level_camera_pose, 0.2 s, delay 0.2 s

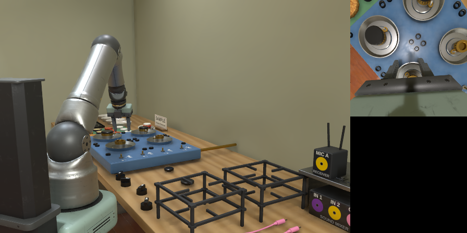R -256 325 1553, 3 95 32, 100 0 -9, 54. Base. Camera 1307, 0 17 99, 100 1 0
R436581638503595532600500491054 B500500500

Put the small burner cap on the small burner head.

R457585615504596527599500487054
